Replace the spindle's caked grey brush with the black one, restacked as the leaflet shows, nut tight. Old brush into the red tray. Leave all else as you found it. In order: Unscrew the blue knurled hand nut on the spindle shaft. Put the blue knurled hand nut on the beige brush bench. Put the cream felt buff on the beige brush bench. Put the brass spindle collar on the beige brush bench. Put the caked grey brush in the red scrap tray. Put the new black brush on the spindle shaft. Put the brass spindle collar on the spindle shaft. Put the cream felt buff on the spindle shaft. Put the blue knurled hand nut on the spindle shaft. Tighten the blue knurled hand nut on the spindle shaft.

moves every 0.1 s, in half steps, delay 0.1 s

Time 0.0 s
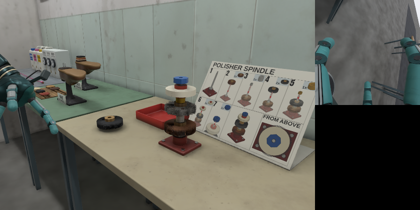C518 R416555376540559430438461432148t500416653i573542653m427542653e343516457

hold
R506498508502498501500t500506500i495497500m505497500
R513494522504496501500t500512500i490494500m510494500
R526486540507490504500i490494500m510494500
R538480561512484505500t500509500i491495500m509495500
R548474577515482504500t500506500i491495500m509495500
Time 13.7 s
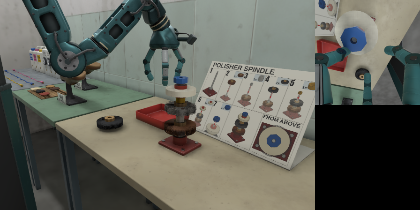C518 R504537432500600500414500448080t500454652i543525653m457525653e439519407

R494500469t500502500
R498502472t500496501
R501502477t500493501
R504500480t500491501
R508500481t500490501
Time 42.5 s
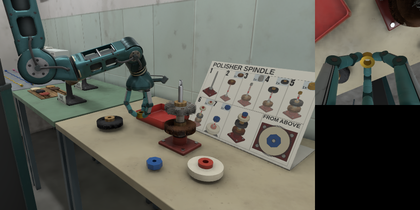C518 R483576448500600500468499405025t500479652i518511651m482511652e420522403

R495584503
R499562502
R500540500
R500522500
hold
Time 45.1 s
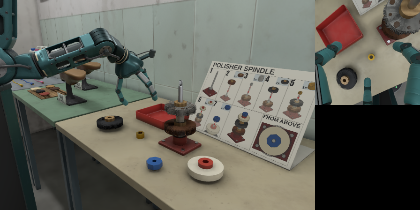C518 R487552447537589524472536411120t500431652i559534652m441534653e399520395

R571420471485502508500
R581434466480502520500
R584448466478502529500
R582462464477500533500
R575474466482500534500
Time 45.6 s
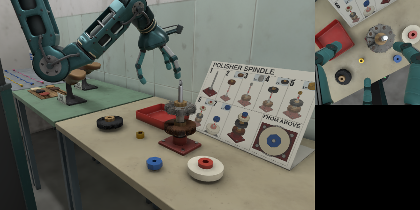C518 R504535439527596512468521407120t500431652i559534652m441534653e430521404

R563490472486500532500
R549504479488500527500
R529526488492498516500
R512546495496500507500
R501566498
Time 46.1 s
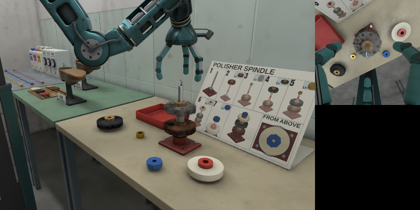C518 R519534432501600500466500406120t500431652i559534652m441534653e457512407

R497580500
R497584500
R500580500
R500562500
R500542500
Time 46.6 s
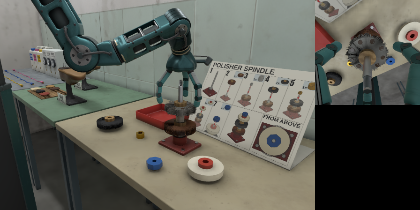C518 R519556431499600500466499406120t500431652i559534652m441534653e450515406

R500520500
hold
hold
hold
Rt500508500i494497500m505497500
Rt500513500i489494500m510494500
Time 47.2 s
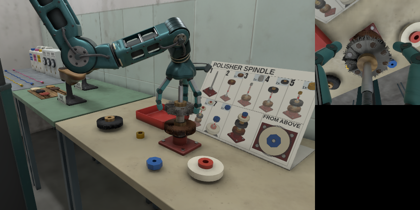C518 R519560431500600500466500406120t500431652i559534652m441534653e449516406

Rt500512500m510494500
Rt500501500i496498500m503498500
Rt500507500i487493500m512493500
Rt500518499i475485498m525486498
Rt500525498i468482495m532482496
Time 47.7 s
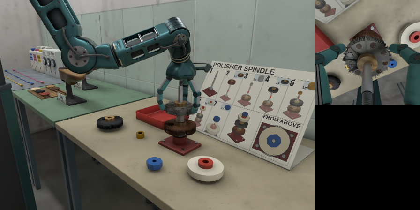C518 R519560431500600500466500406104t500440653i552530652m448530652e449516406

hold
R500490500m530482495
R500476500
R500456500
R500438500i470482495
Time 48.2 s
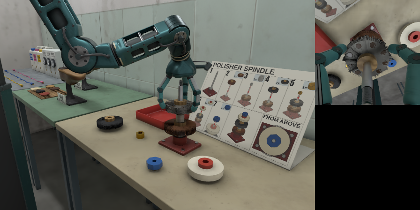C518 R519558431500600500466500406100t500441653i550529652m449529653e449515406

R500426500
R500424500
R500424500
R500424500
R502430501
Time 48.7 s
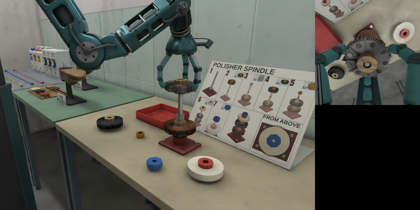C518 R519539431500600500466500406100t500441653i550529652m449529653e455513407

R500442503
R495460519
R490480546
R484502572
R480520593
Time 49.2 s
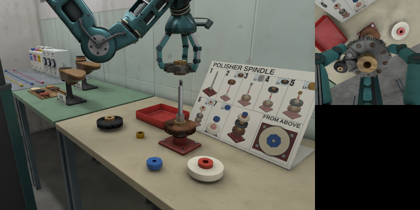C518 R518526436500600500466500406100t500441653i550529652m449529653e461509410

R476536600i470481495m529481495
R477546599i470481495m529481495
R478556591i470481495m529481495
R479564587i471481495m529481495
R482570581i471481495m529481495
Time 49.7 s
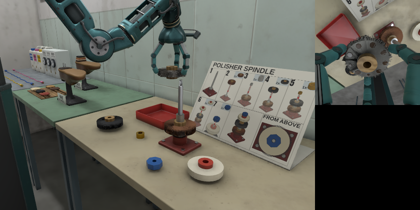C518 R512536462500600499466499406100t500441653i550529652m449529653e455510420

R484574578i471481495m529481495
R484578575i471481495m529481495
R484582572i471481495m529481495
R486582567i471481495m529481495
R488580561i471481495m529481495
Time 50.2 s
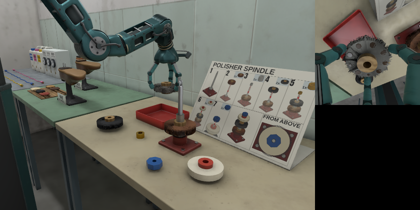C518 R508556483499600499466499406100t500441653i550529652m449529653e451510427

R490568549i471481495m529481495
R493548533i471481495m529481495
R496526517i471481495m529481495
R499510507i471481495m529481495
Ri471481495m529480495
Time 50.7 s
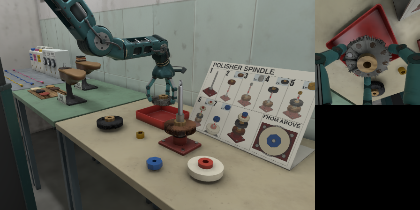C518 R505572494500600499466499406100t500441653i550529652m449529653e451508433

Ri471480495m529480495
Ri471480495m529480495
Ri471480495m529480495
Ri471480495m529480495
R497510500i471480495m529480495
R494524500i471480495m529480495
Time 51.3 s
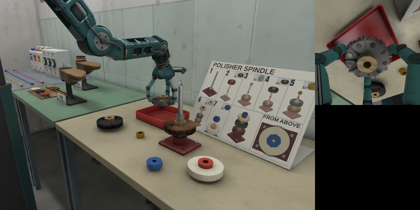C518 R506572494500600500466500406100t500441653i550529652m449529653e451508433

R494542500i471480495m529480495
R497556500i471480495m529480495
R498556499i471480495m529480495
R500546500i471480495m529480495
R502532501i471480495m529480495
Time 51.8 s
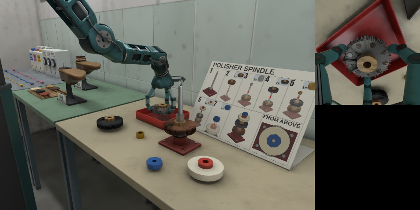C518 R505584494500600499466499406100t500441653i550529652m449529653e453506435

R500520500i471480495m528480495
R498510499i471480495m528480495
Ri471480495m528479495
Ri471480495m528479495
R500502500i472479495m528479495
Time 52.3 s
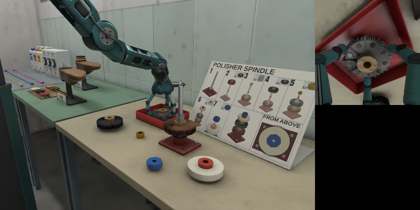C518 R505589494500600500466500406100t500441653i550529652m449529653e454504437

Ri472479495m528479495
Ri472479495m528479495
Rt500517499i478484498m522484498
R500502500500498500500t500506500i493495500m507495500
R500502500500496500500t500499500i501500500m499500500
R500502500500496500500t500499500m499501500
R500500500500494500500t500498500i501501500m499501500
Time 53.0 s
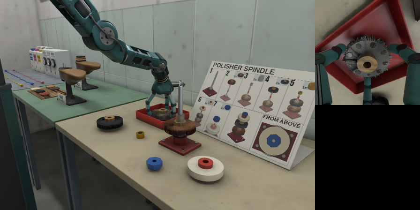C518 R505589495500600500467500406102t500440653i551530652m448530653e455504437

Rt500498500i501501500m498501500
R500496500500496500500t500494500i505503500m495503500
R500482500t500492500i508505500m493504500
R500468497t500494500i507504500m495503500
R500458497i504502500
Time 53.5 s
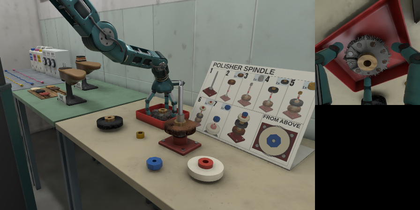C518 R505587495500600500471500404114t500434653i556532653m443533653e454505436

R497456497503500497500
R488462495509500492500
R472472490516498487500
R454476483524498481500
R440478475528498476500
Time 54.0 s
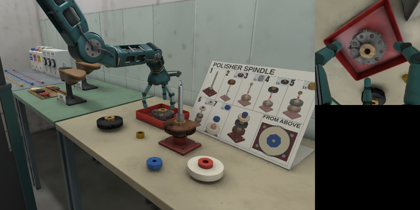C518 R501576493508599509472511405121t500431653i560534653m441534653e445512428

R425482471531496476500
R415484468528496479500
R406492463522496487500
R399498462514494496500
R399508465499494507500
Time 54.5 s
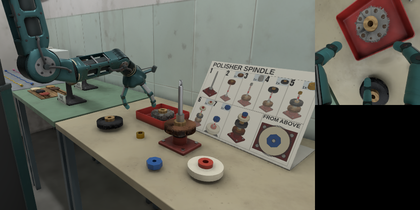C518 R480572485524592532479537409121t500431653i560534653m441534653e419522405

R402514467484496516500
R415518473475496521500
R430520478471496522500
R443520481469496521500
R452518486469498518500
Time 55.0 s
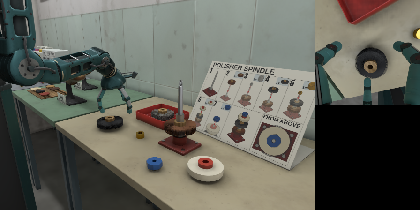C518 R456576477509598516479517404121t500431653i560534653m441534653e412522395

R465512489476498513500
R478508492485500508500
R490504497492500504500
hold
R500500500
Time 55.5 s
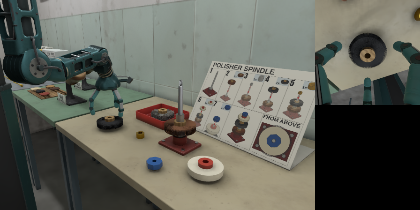C518 R449579475500600500479500402121t500431653i560534653m441534653e415522399

hold
R498502499
R497510497
R494522498
R496536499
R498546499
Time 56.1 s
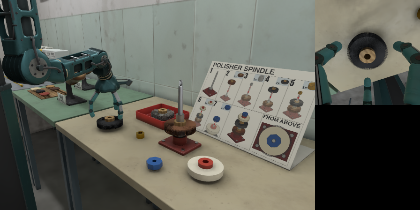C518 R448581475500600500479500402121t500431653i560534653m441534653e415522399

R500540500
R500526500
R500512500
hold
hold
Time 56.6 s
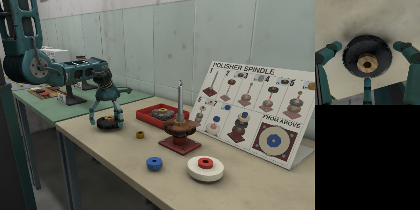C518 R448590474500600500479500402121t500431653i560534653m441534653e415522399

Rt500503500i498499500m502499500
Rt500509500i493496500m506496500
Rt500512500i490494500m510494500
Ri490494500m510494500
Rt500506500i496498500m504498500
Rt500493500m501500500
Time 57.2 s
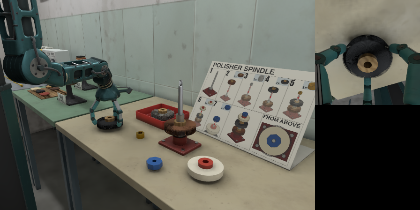C518 R448590474500600500479500402102t500441653i551530652m448530653e415522399

Rt500503500i487492499m513492499
Rt500514500i474485497m526485497
R500496500t500525498i467481493m533481493
R502484501
R503466500
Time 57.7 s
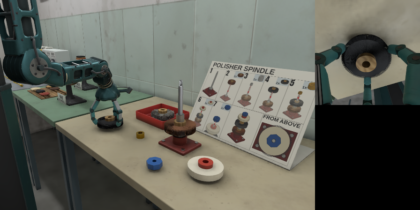C518 R448589474500600500479500402098t500440653i548528652m451528652e415522399

R511440493t500523498
R522420487500502500500t500522498i471483494m530482494
R536410478500504500500t500521498m529483494
R548410470500504500500t500520499i472484495m528483495
R558414468500504500500
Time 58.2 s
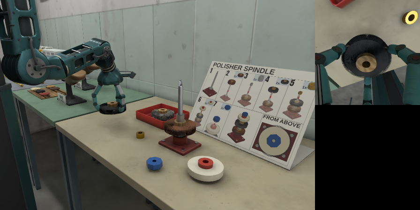C518 R454570471500600501477501403098t500440653i548528652m451528652e414522398

R564418465499504502500i473484495m527484495
R566422462m527484495
R570422460498504499500m527484495
R574428458498504499500
R576432456497504500500
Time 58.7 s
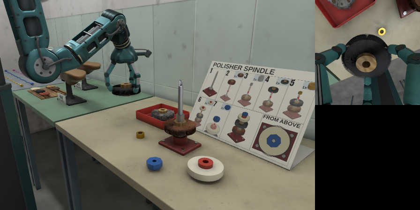C518 R469551462500600501474501403098t500440653i548528652m451528652e420522405

R580436455499504502500
R582440452500504500500
R585448451498504499500
R586456450
R589464447499504502500
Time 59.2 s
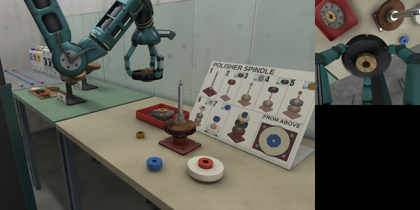C518 R493533448500600501470501405098t500440653i548528652m451528652e438519411

R589472447500504500500
R588480448498504499500
R581488450498504499500
R561494465
R539498478
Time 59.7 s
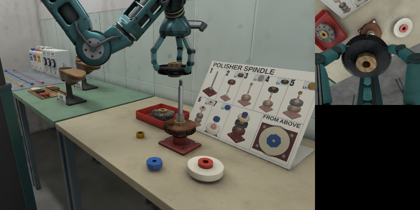C518 R515528433499600500467500406098t500440653i548528652m451528652e457511409

R517500489
hold
R499498502t500519498i473484495m527483495
Ri474484495m527483495
Ri474484495m527483495
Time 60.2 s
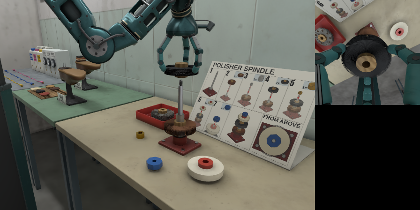C518 R519528431500600500467500406098t500440653i548528652m451528652e461509407

R500500500t500519499i474484495m526483495
R498504499i474484495m526483495
R497512497t500518499i475484496m525484496
R498520496i475484496m525484496
R500526497i475484496m525484496
R500528500i475484496m525484496
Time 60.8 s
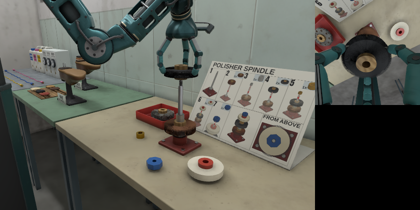C518 R519530431500600500467500406098t500440653i548528652m451528652e459510407

R500528500i475484496m525483496
R500532500i475484496m525483496
R500542500i475484496m525483496
R499558502i475484496m525483496
R499572502i475484496m525483496
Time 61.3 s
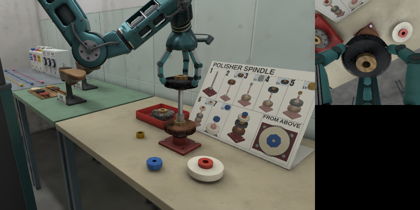C518 R519539431500600500467500406098t500440653i548528652m451528652e455513406

R500576500i475484496m525483496
R500570500i475484496m525483496
R500556500i475484496m525483496
R498538499i475484496m525483496
R498520499i475484496m525483496
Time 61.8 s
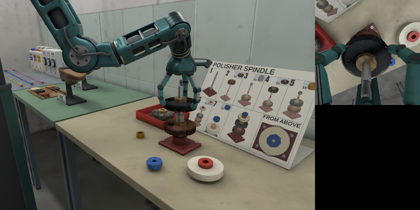C518 R519558431500600500467500406098t500440653i548528652m451528652e449515406

R500508500i475484496m525483496
Ri475484496m525483496
Ri475484496m525483496
Ri475484496m525483496
Rt500509500i487492499m513491499
Rt500499500i500500501m500500501
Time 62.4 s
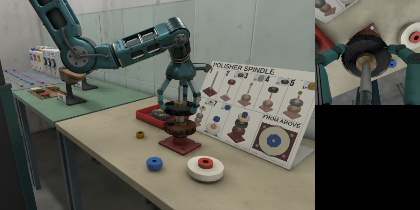C518 R518560431500600500467500406098t500440653i548528652m451528652e449516406

Ri501500500m499500500
Rt500499500i501501500m499501500
Rt500498500i501501500m499501500
Rt500497500i502501500m498501500
Rt500493500i508505500m493504500
Rt500496500i507504500
